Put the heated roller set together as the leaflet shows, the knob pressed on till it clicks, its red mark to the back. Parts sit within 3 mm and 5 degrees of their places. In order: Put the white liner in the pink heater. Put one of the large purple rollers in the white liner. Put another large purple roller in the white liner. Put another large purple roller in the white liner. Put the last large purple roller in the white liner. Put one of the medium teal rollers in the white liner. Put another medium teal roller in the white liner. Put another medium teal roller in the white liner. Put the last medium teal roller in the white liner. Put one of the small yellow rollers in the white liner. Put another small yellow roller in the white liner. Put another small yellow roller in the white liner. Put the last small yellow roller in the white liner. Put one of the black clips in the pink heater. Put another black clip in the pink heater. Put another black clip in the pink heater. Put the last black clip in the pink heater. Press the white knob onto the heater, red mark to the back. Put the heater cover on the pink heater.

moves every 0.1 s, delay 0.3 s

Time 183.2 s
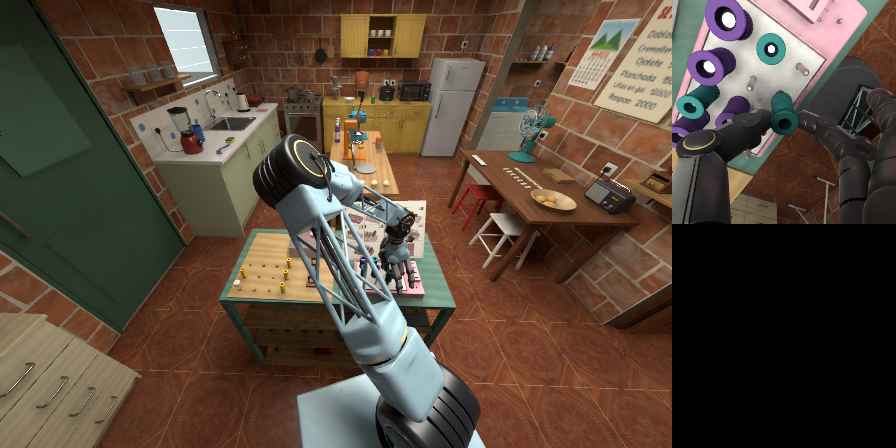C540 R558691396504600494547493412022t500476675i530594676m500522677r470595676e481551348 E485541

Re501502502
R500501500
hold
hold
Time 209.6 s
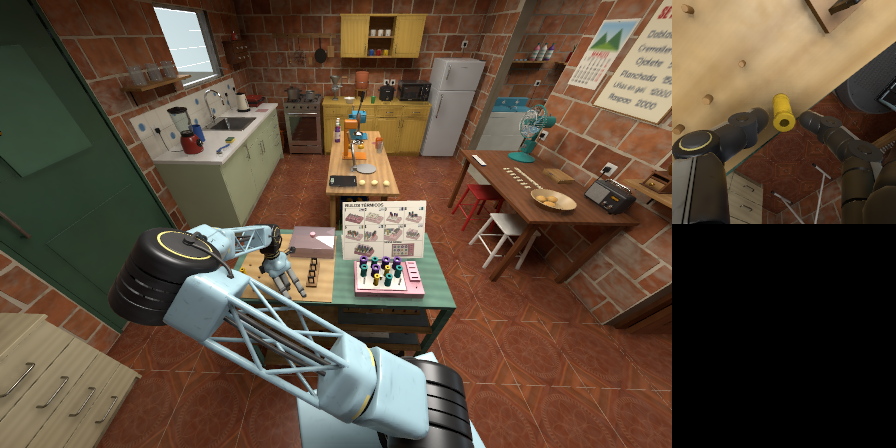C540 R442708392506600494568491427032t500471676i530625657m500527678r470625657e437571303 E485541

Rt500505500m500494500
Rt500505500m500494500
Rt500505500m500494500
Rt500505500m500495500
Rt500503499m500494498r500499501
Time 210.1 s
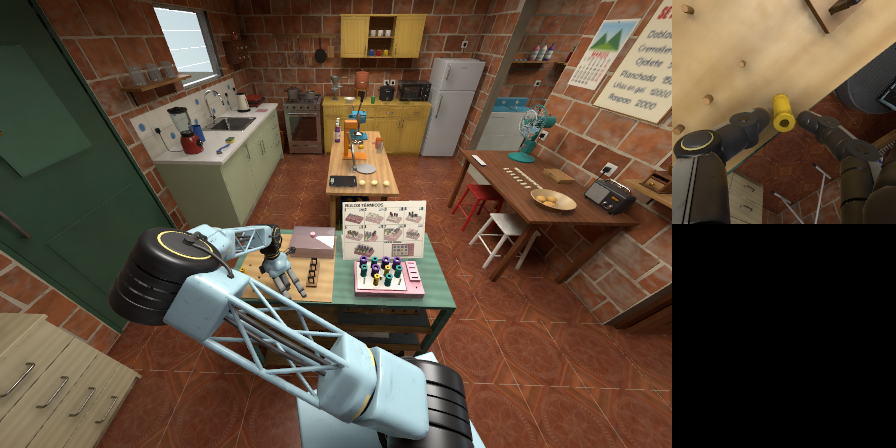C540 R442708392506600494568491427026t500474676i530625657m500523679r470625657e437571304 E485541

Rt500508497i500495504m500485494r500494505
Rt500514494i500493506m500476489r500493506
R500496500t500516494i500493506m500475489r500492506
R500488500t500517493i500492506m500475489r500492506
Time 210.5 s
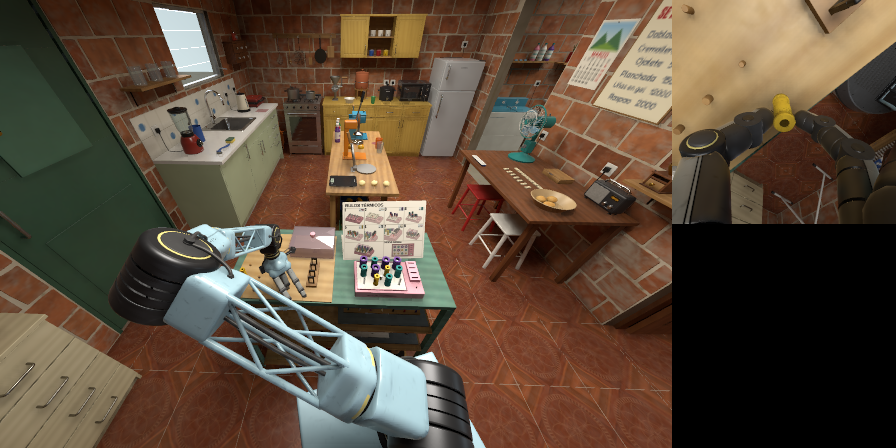C540 R442708392506600494568491427020t500477676i530624657m500520679r470624657e437571303 E485541

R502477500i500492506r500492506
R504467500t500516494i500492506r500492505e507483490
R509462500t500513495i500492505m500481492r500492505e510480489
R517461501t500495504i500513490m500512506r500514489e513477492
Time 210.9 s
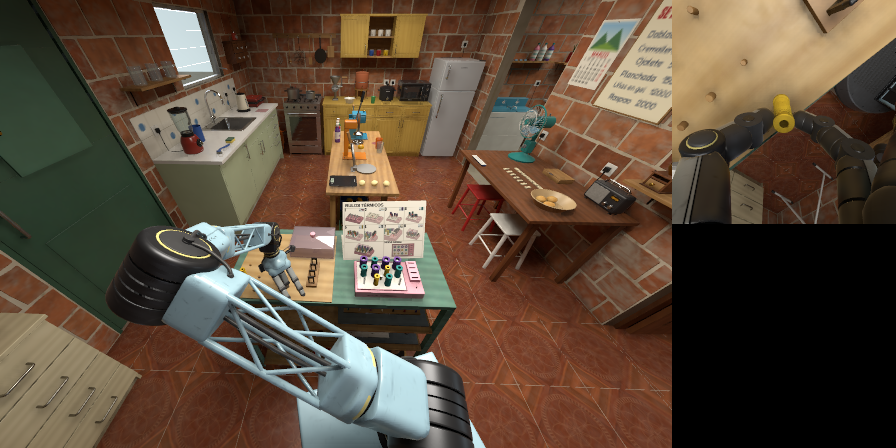C540 R442704392506600494568492427018t500478675i530615665m500519678r470614665e437569303 E485541

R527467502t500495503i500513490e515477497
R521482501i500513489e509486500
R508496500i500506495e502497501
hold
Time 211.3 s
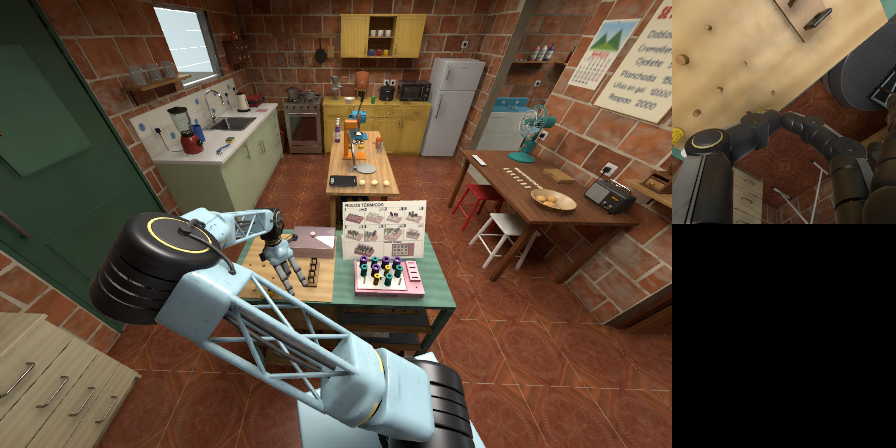C540 R448688393506600494568492427001t500485674i530616664m500509675r470616664e442560299 E485541

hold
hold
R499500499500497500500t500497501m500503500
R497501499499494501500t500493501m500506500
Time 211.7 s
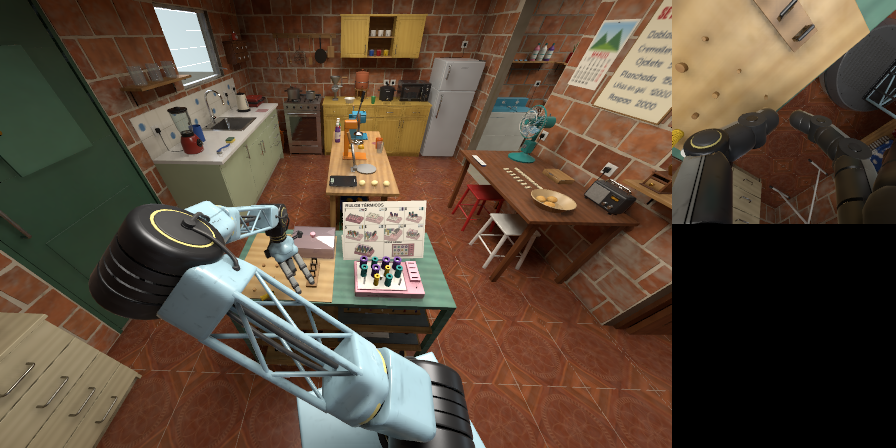C540 R451685393506600494568491427011t500482675i530625656m500516678r470624657e445556299 E485541

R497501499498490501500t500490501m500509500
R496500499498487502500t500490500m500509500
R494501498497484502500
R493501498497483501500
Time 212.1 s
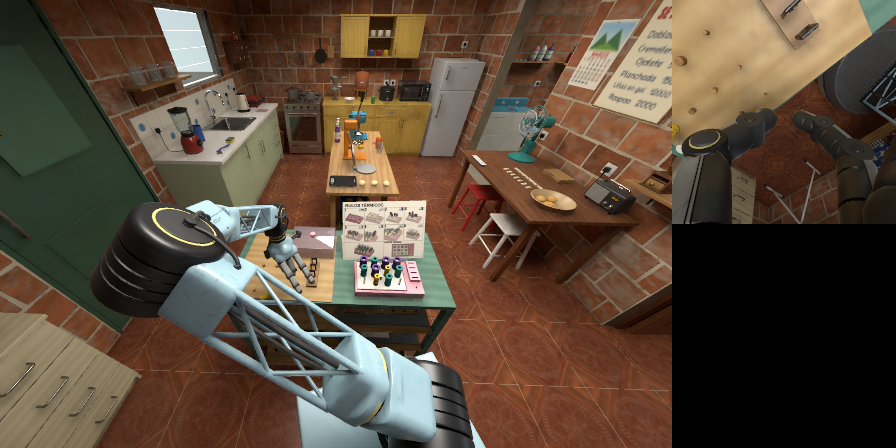C540 R451686393505600493572491432019t500478676i530625657m500520678r470624657e445556299 E485541

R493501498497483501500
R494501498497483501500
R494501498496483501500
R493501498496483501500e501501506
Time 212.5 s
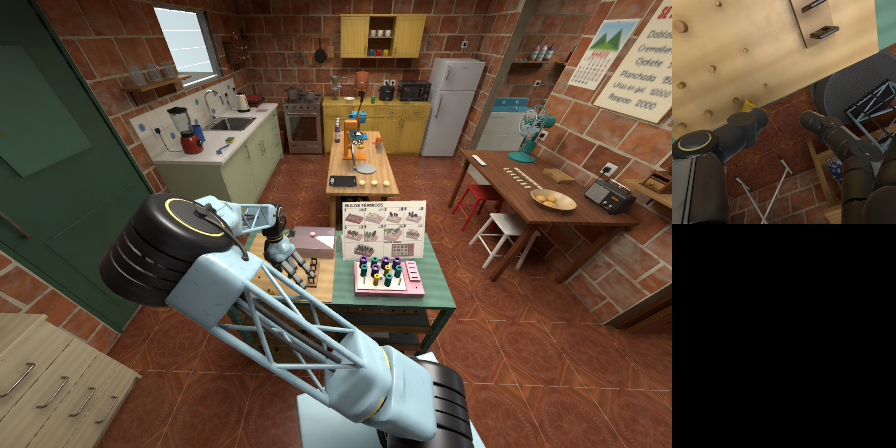C540 R448686392506599490587490452034t500470676i530625657m500527678r470624657e447554302 E485541

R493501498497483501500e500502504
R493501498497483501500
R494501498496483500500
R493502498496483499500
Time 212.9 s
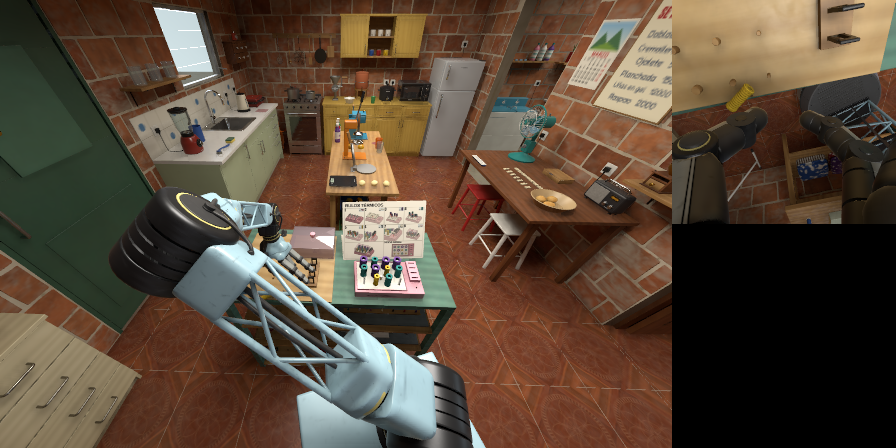C540 R445687391507599487597490477034t500470676i530625657m500528678r470624657e448553304 E485541

R492501498497483499500
R493501497497483500500
R494501498497483499500
R494501498497483499500
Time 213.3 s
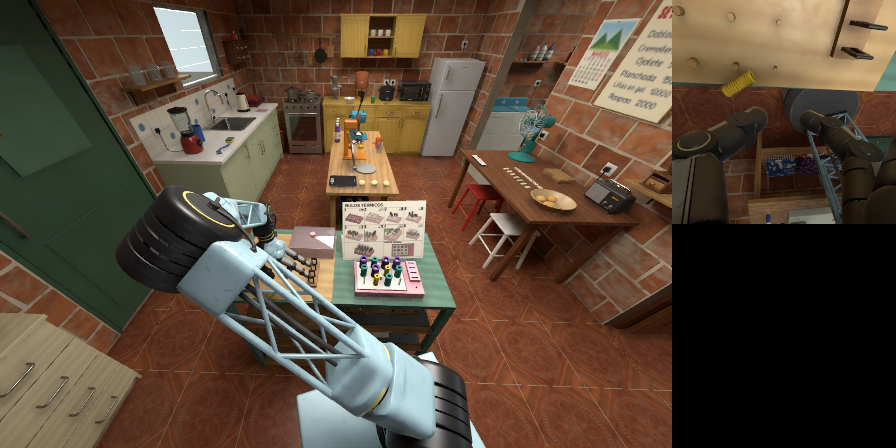C540 R442687390512598484599489504034t500470676i530625657m500528678r470624657e449554306 E485541

R492501497497483499500
R492501498497483498500
R493502498497483498500
R493502498497483498500e495506498
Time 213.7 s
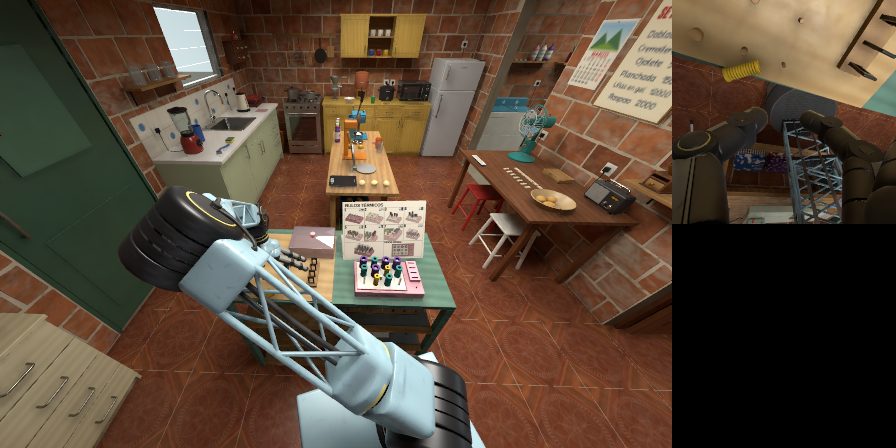C540 R439688389517597483595488530034t500470676i530625657m500528678r470624657e449555308 E485541

R493501497497483498500
R493501496498483497500
R493501497498483497500
R493501497498483497500
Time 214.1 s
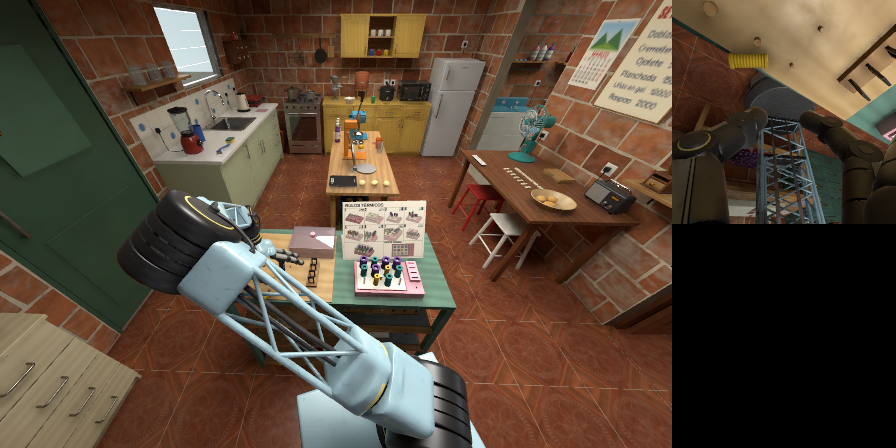C540 R436688388525596484583488555034t500470676i530625657m500528678r470624657e447557307 E485541

R493501498498483497500
R492502497498483497500
R492502497499483497500
R493501497499483497500
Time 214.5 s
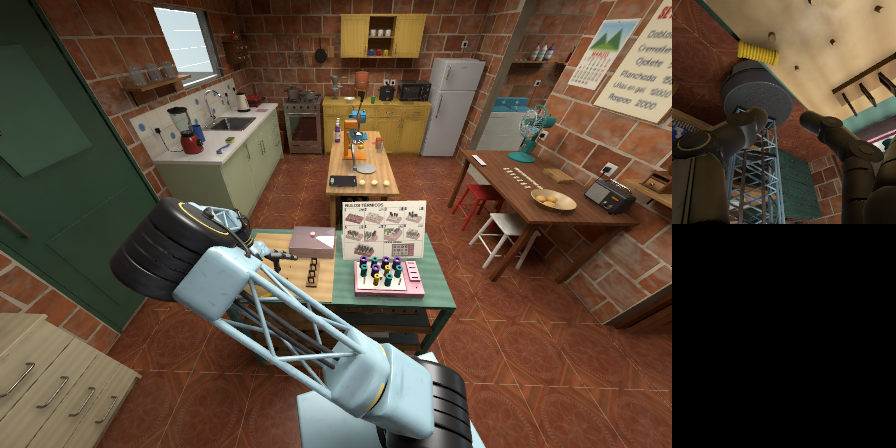C540 R433689386532594489565487575034t500470676i530625657m500528678r470624657e445558305 E485541

R494501496499483497500
R494501497499483496500
R493501497500483496500
R492502496500483497500e494503485
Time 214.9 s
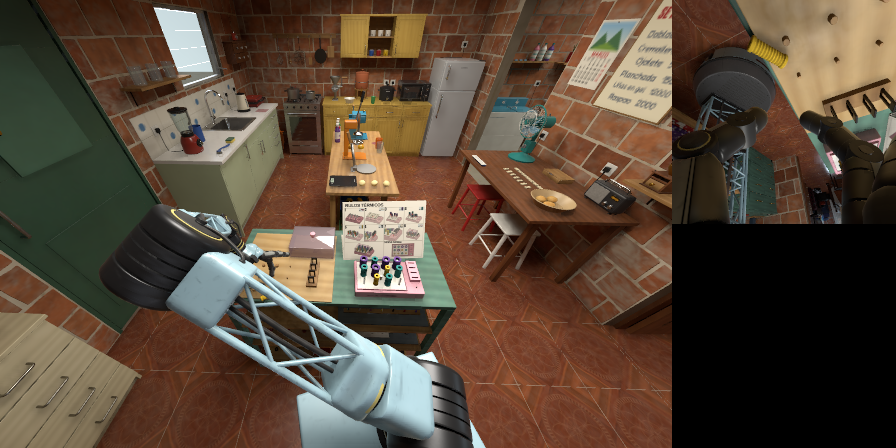C540 R430689385539592496542486590035t500470676i530625657m500528678r470624657e443559303 E485541

R493501496500484497500e494502485
R494501497501485497500
R496501498501486497500
R496502498500488497500
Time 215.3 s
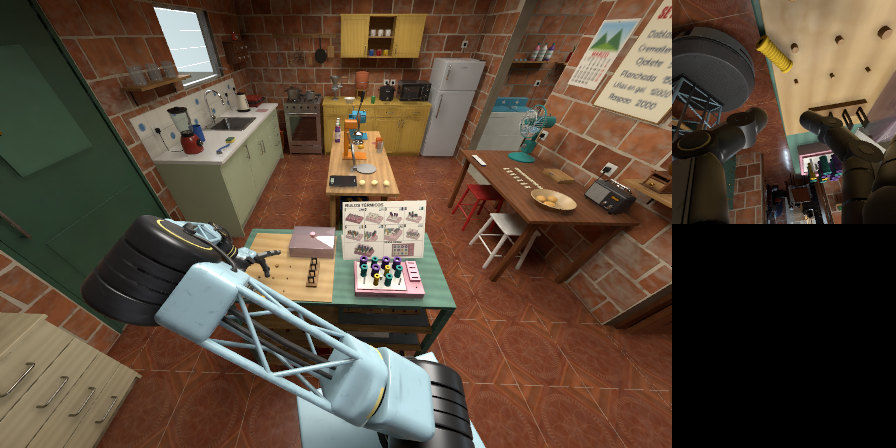C540 R426690384543590506517485597035t500470676i530625657m500528678r470624657e441560298 E485541

R495501498500489498500
R495502498501489498500
R496503497501489498500
R496504497501488498500
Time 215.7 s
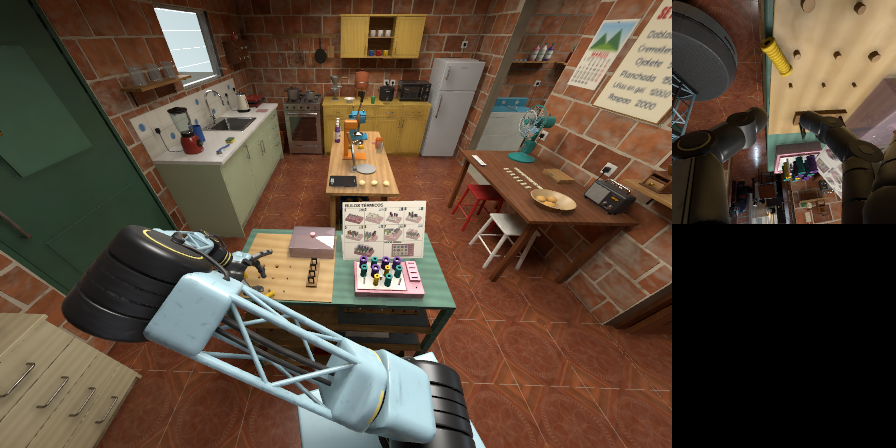C540 R424691383545588515496485599035t500470676i530625657m500528678r470624657e440561293 E485541

R496506497501487497500
R495507497502486497500
R493512496502484498500
R494517496502484498500
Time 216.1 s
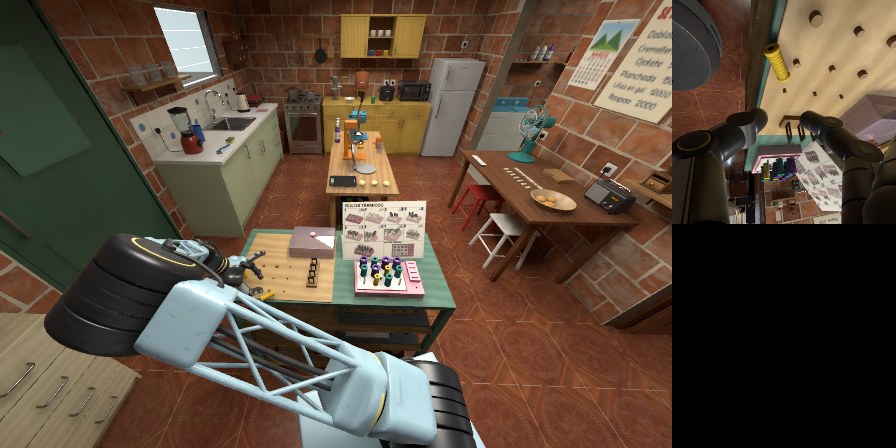C540 R423692383544586524478484596035t500470676i530625657m500528678r470624657e440560289 E485541

R495525497502485498500
R496530498502488498500
R498527499501493499500
R499519499501497500500
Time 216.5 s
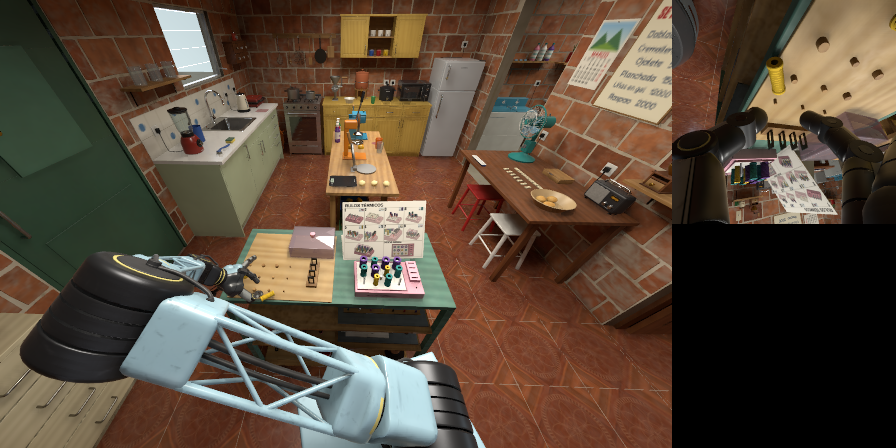C540 R420699381540584536456483588035t500470676i530625657m500528678r470624657e437562284 E485541

R500510499
hold
hold
hold
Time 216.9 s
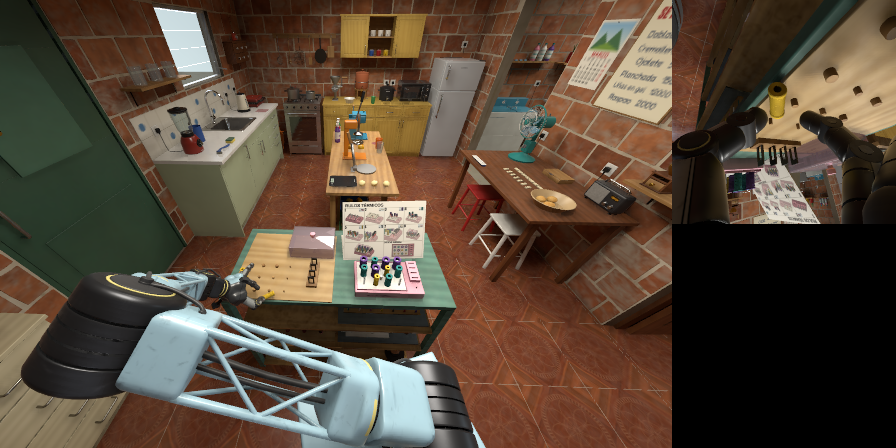C540 R419709381538583541447483583035t500470676i530625657m500528678r470624657e433569282 E485541

R503505501
R504510501
R504513501500501500500
R503513501
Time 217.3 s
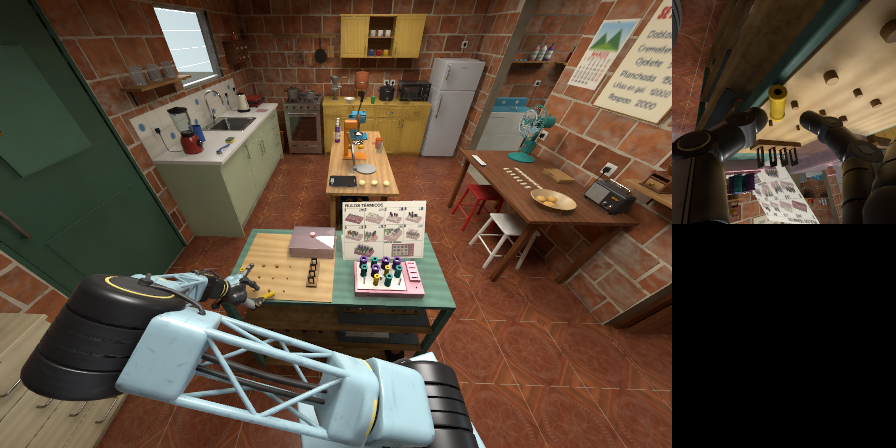C540 R419710381538583542447482583035t500470676i530625657m500528678r470624657e433570282 E485541

R502513501
R501511500
R500509500
R500506500
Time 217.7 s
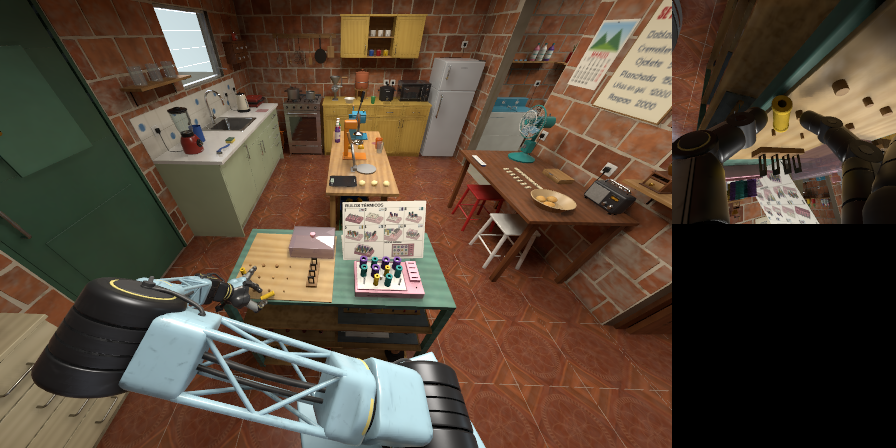C540 R420715381538583541448482584035t500470676i530625657m500528678r470624657e431573283 E485541

hold
hold
hold
hold
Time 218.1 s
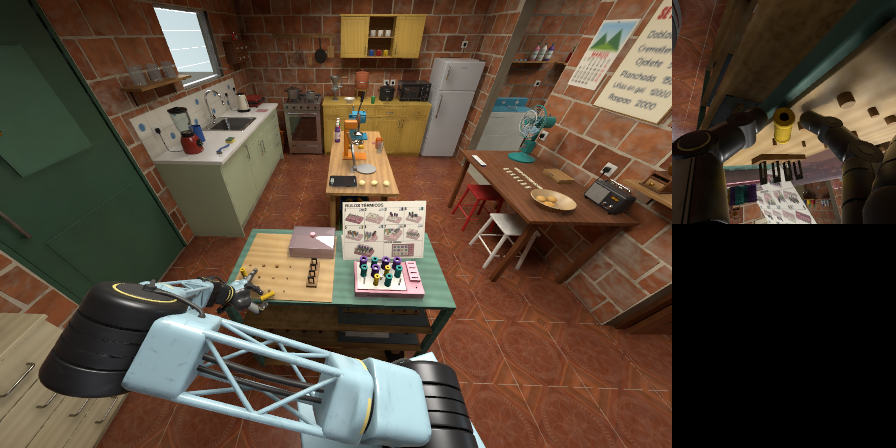C540 R420719381538583541448482584035t500470676i530625657m500528678r470624657e430576283 E485541

Rt500504500m500496500
Rt500505500m500495500
R500500500t500505500m500495500
Rt500505500m500495500
Rt500505500m500494500
Rt500505500
Rt500505500m500493499
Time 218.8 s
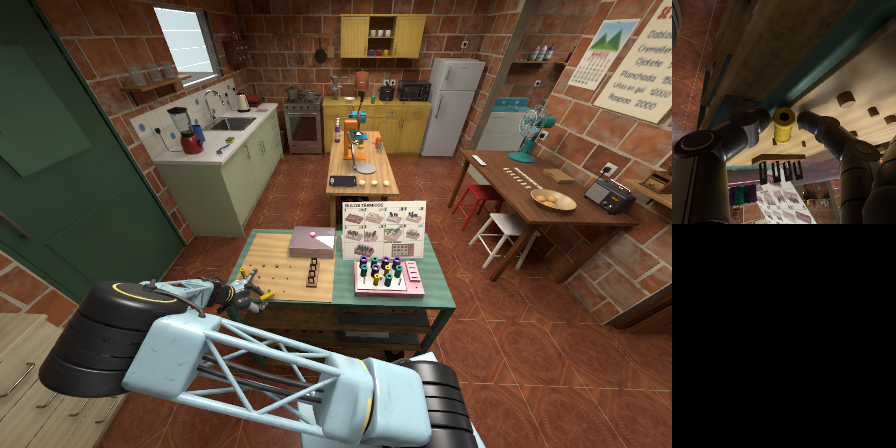C540 R420719381538583541448482584027t500474676i530625657m500524678r470624657e430576284 E485541

Rt500505500m500493499
R501498500t500502499i500499501m500493498r500499501
R501494500t500505498i500496503m500488496r500495505
R501490500t500508496i500492507m500485494r500493506
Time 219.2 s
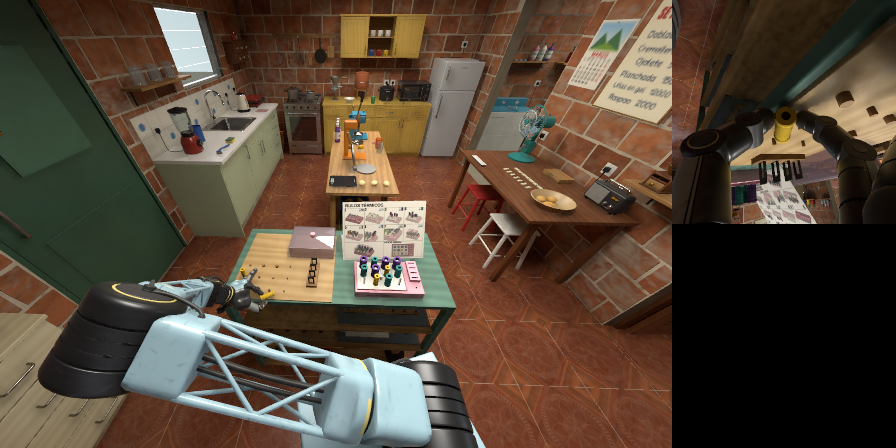C540 R420719381538583542448482584020t500479676i530625657m500522679r470624657e430576283 E485541

R500487500t500505498i500493506m500491497r500493506
R500487500t500504498i500492506m500494498r500492506
R501489500i500494505r500492506
R501492500i500495503r500492505
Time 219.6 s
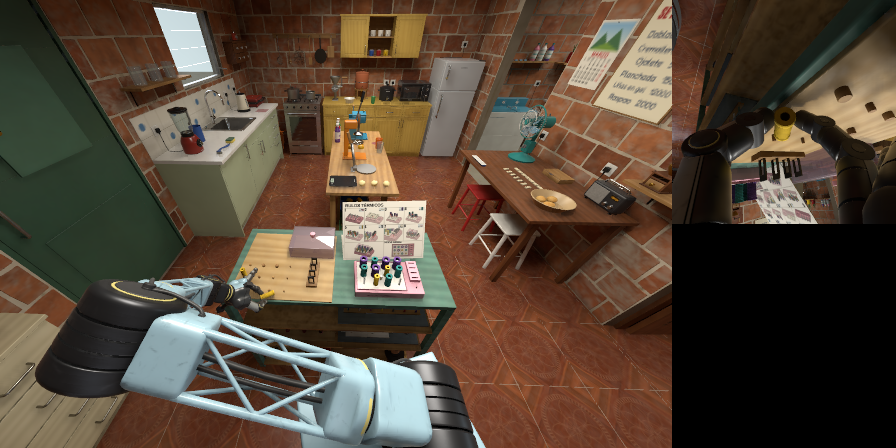C540 R420716381538583541448482584017t500479676i530621660m500520678r470621661e431574283 E485541

R500496500i500495503r500494504
Rr500495503
Ri500494503r500495503
Ri500494503
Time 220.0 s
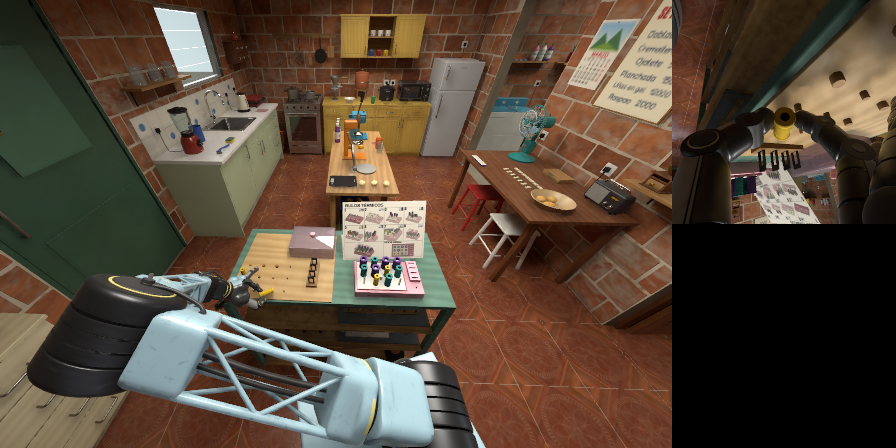C540 R420712381538583541448482584018t500479676i530613667m500520678r470611668e432571283 E485541

R501495500499500500500i500494503r500497502
R502487501499500501500
R505481503497500503500
R509479505495499507500
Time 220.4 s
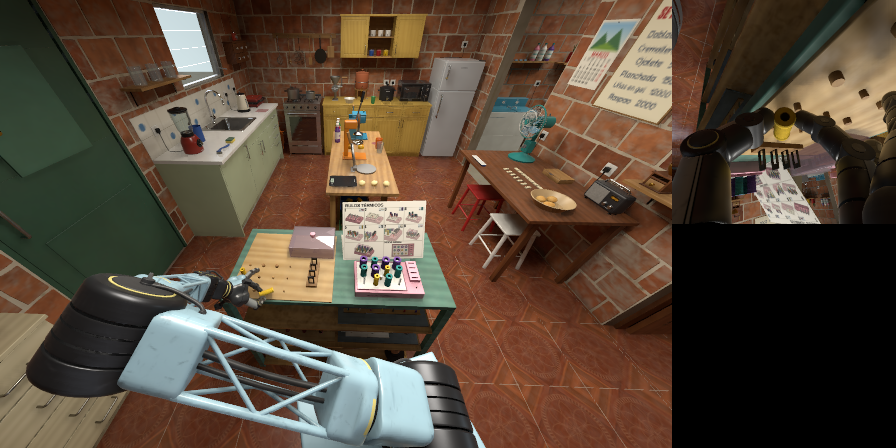C540 R420711381538583541448482584018t500479676i530605671m500520678r470605671e432571283 E485541

R511483508493499509500t500505498m500493497
R512489507493499509500t500506498i500497502m500491497r500498501
R512495508492499510500t500507498i500495503m500490497r500497501
R513498508491499512500t500508497i500495503m500489496r500497502e531475537
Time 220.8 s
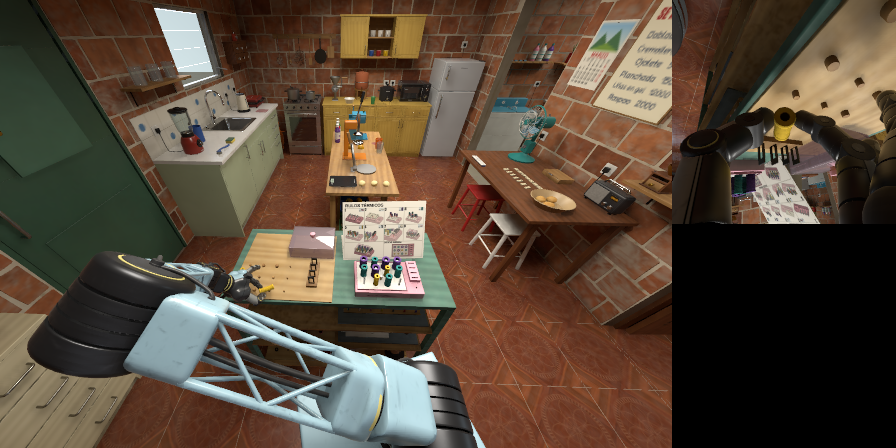C540 R422705383533586538448483584018t500479676i530603672m500520678r470604672e438561286 E485541

R516499510491499512500t500509497i500496502m500487496r500496502e532477537
R515499509491499512500t500510497i500497501m500486495r500496502e534480538
R513500508491499512500r500498501e536482540
R513500508492500512500i500498501r500498501e536485540
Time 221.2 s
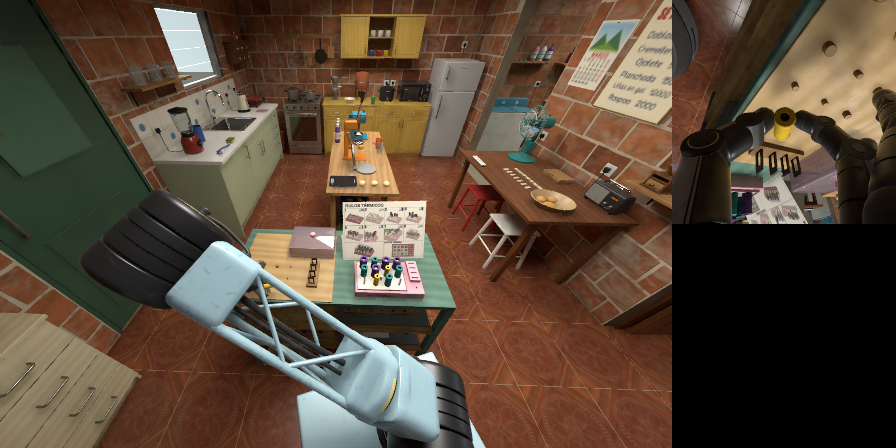C540 R427702386519594528449485585017t500479676i530598675m500520678r470601674e450549300 E485541

R513500508492500511500r500498501e536488538
R512501507492499510500e536491537
R512501508493499510500e537493537
R512500508493500511500e537495536
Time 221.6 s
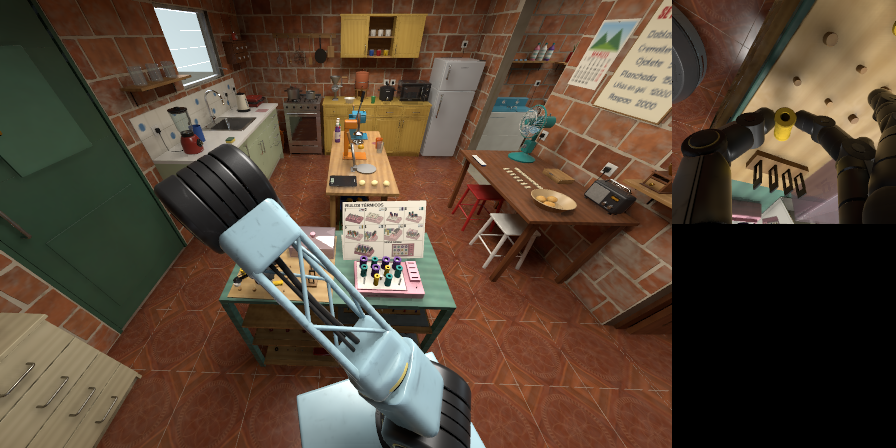C540 R432702389503599516450487586017t500480676i530595676m500520678r470598675e464542316 E485541

R512500507492500511500e537497534
R512501507492499511500e538500534
R512501508493499511500e538502534
R513501508492500511500e537504532
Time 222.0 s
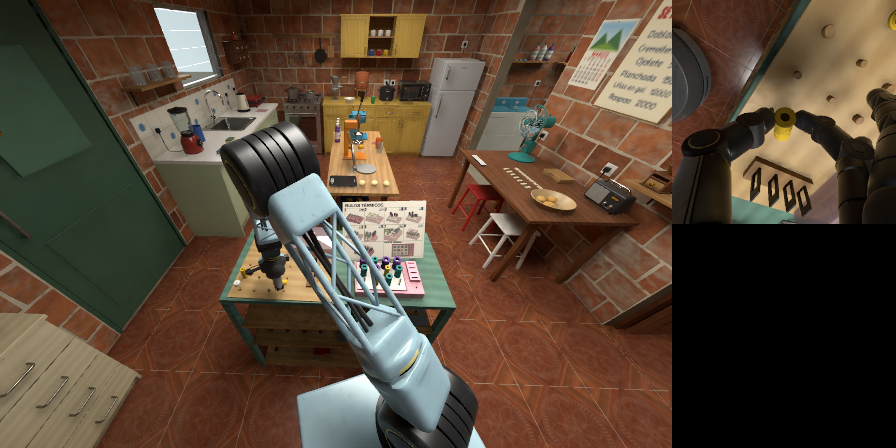C540 R437702392488599506451489587017t500480676i530594676m500520678r470596676e479539330 E485541

R514501508491500512500e537507532
R514502509491500513500e537510533
R516502510490500515500e536513533
R517503511490500516500e537517534
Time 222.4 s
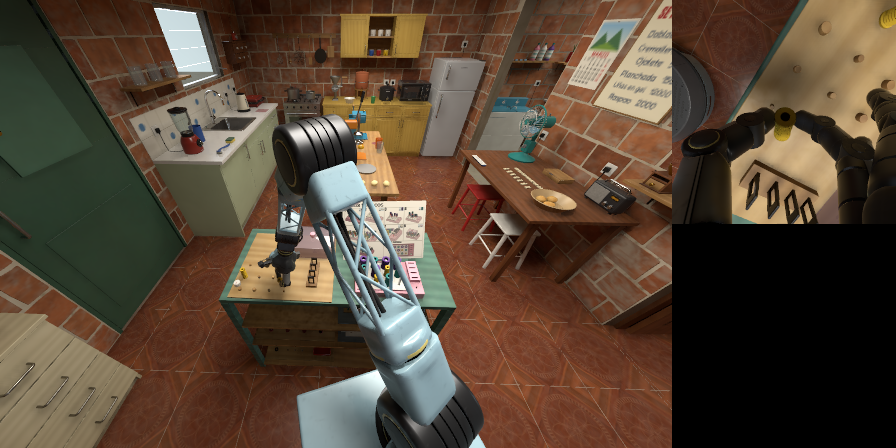C540 R442702395473596495452491587017t500480676i530594676m500520678r470596676e494539344 E485541

R517503511490500516500
R518503511489500516500
R517503510490500516500e544527533
R515503510491500515500e543527529
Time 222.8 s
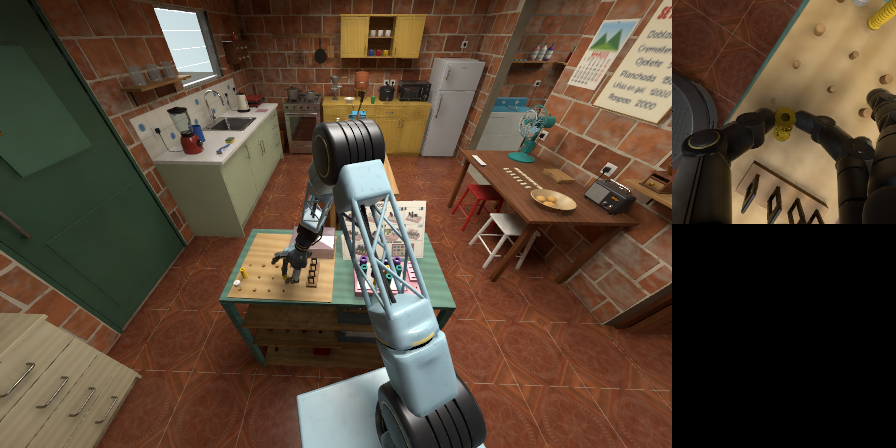C540 R448703399455587483453493588017t500480676i530594676m500520678r470596676e509544357 E485541

R513503507492500512500e534524524
R509503505494500509500e523520518
R506506503495500507500t500508497m500488496r500499500e516518514
R505509503497501506500t500507497m500490496e512518512
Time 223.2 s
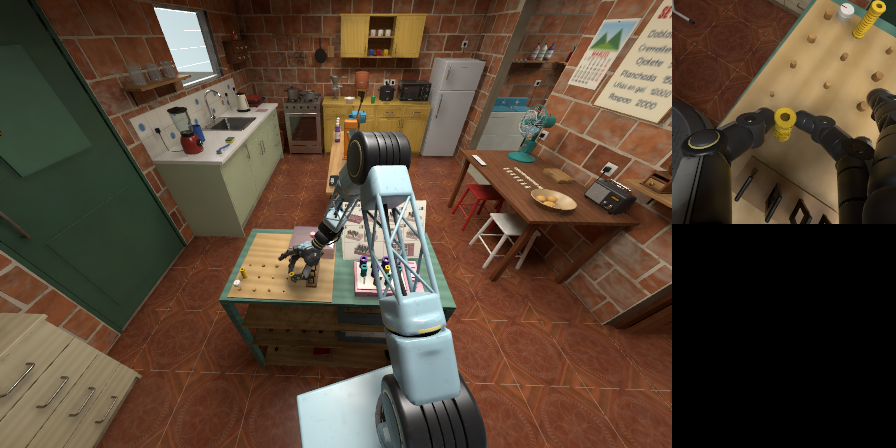C540 R454703403437572472455495589017t500480676i530594676m500520678r470596676e526554370 E485541

R504509502498501504500t500504498i500501499m500494498e508513509
Ri500504498r500503498e504506504
Ri500506497r500505498
Rr500505497
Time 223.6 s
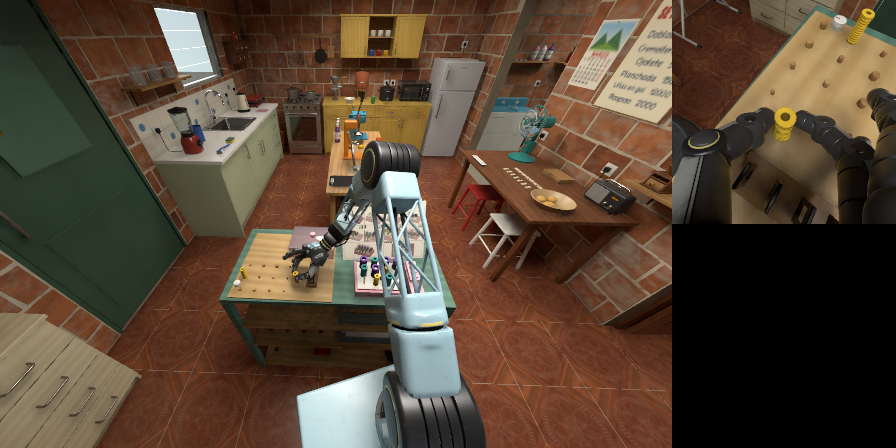C540 R457706405429563467455497589017t500480676i530594676m500520678r470595676e534562376 E485541

hold
R500501500i500503499r500503499
R500503500
R500504501500499501500
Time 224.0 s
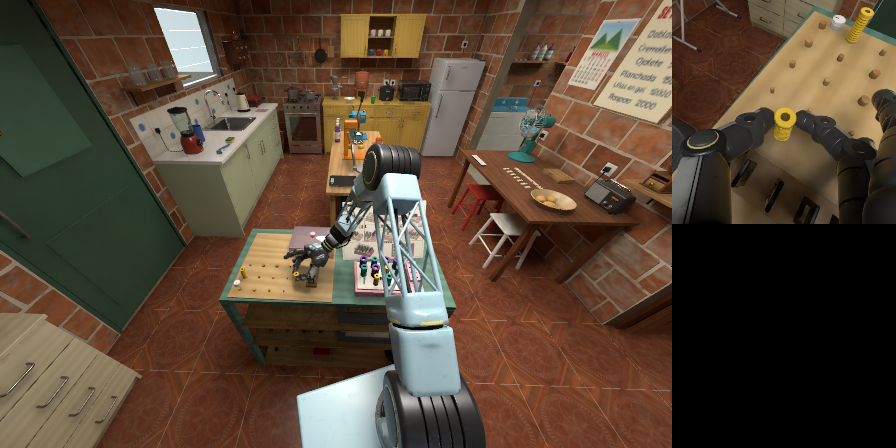C540 R457706405428561467456497590018t500479675i530599674m500520678r470599674e535563378 E485541

R500504501
R500504500r500501499
R499504499499500500500
hold
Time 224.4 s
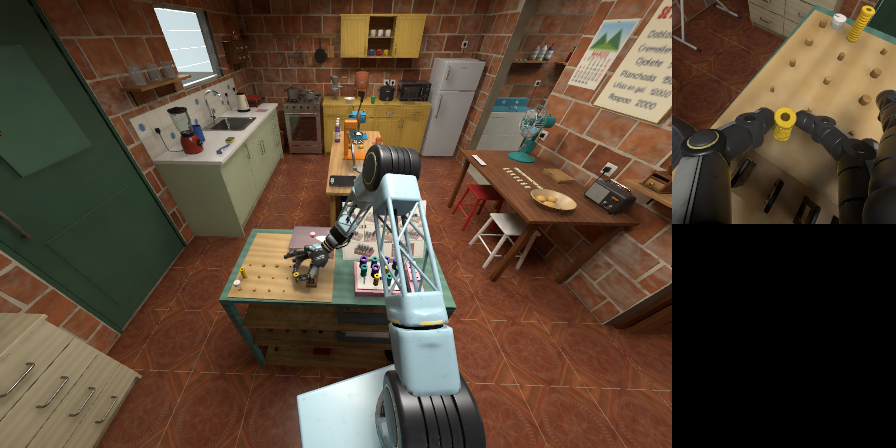C540 R457708405428561466455496589018t500479675i530602673m500520678r470603673e535565378 E485541

R500502500r500499500
Rt500506498i500498501m500492497r500496502
Rt500507498i500496502m500490497r500495503
R500500500t500508497i500496502m500488496r500495503
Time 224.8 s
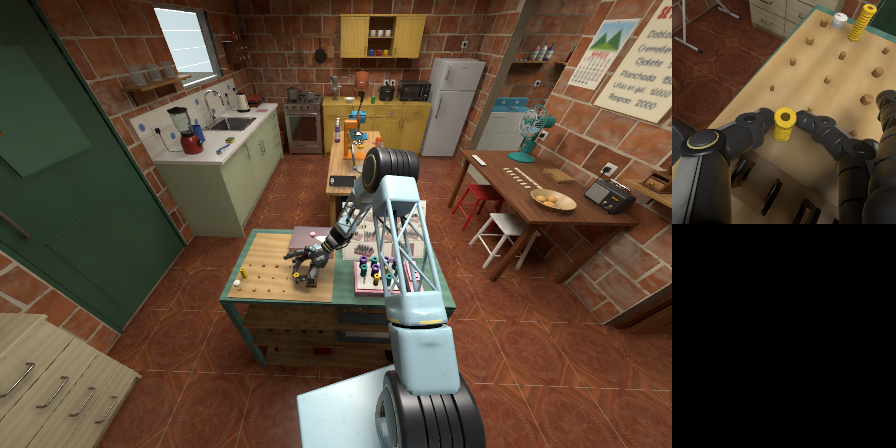C540 R457709405428560466455497589018t500479675i530602673m500520678r470603672e535566379 E485541

Ri500496502r500495502
Ri500496501r500497501
Ri500497501r500498501
hold
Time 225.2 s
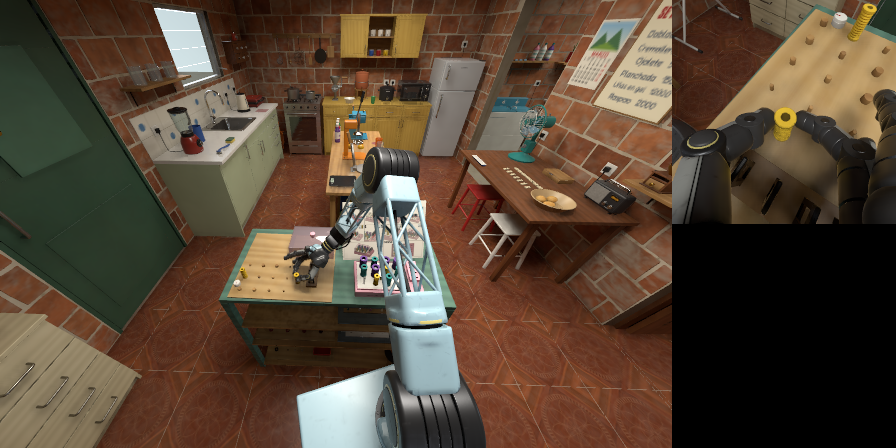C540 R457709405428560466455497589017t500479675i530599674m500520678r470599675e535566379 E485541

Rt500504499m500493498
Rt500501500i500501500m500499500
Rt500499500m500501500
hold
Rt500499500m500501500
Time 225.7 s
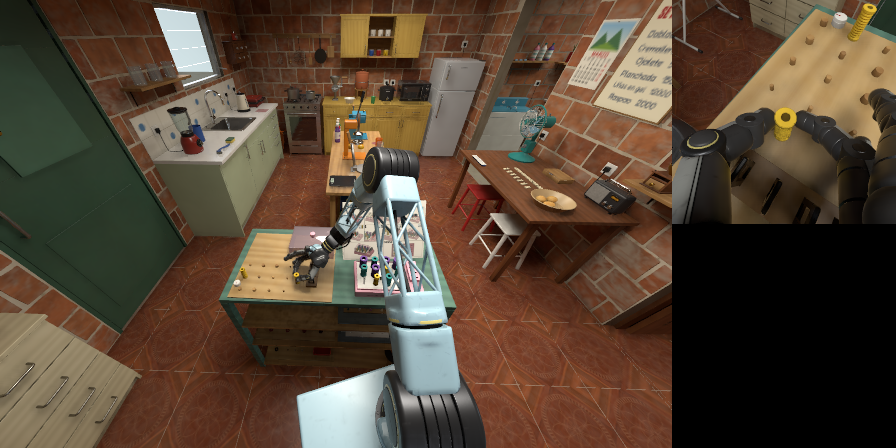C540 R457709405428561466455497589018t500479675i530596676m500520678r470595676e535566379 E485541

Rt500499500
Rt500495500m500504500
Rt500493500i500513492m500505500r500514492
Ri500517490m500504500r500517491
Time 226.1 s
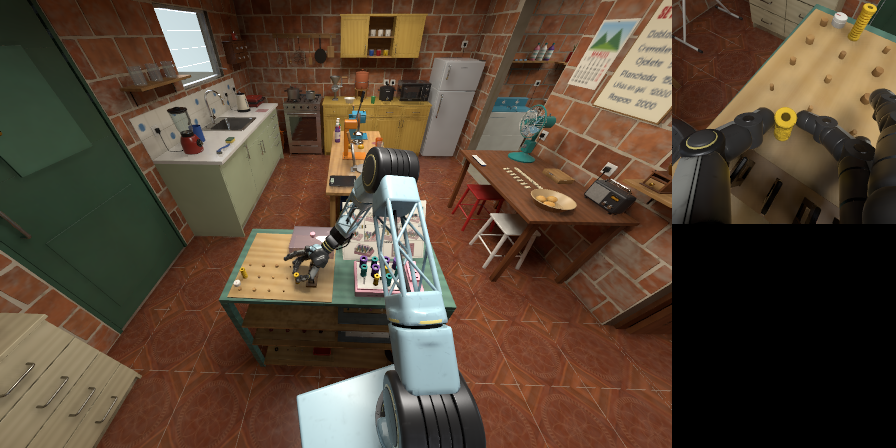C540 R457709405428561466455497589021t500478675i530597676m500522678r470595676e535566379 E485541

Ri500519488r500519489
R500496500i500516489r500515489
R500489499i500511492
R500482499502500498500i500507494r500508493
